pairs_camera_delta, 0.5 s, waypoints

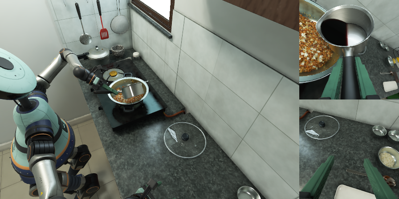R 58 344 682, 57 15 81, 63 55 -55, 66. L -199 -39 1084, 82 49 28, 33 -2 -94, 25. Camera 997, 0 -71 -71

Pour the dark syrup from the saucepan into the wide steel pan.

R: position x=+0 y=+0 z=+0 | L: position x=-3 y=-3 z=+2 rotation rx=-4.4 ry=+2.4 rz=-2.4 grip=-25
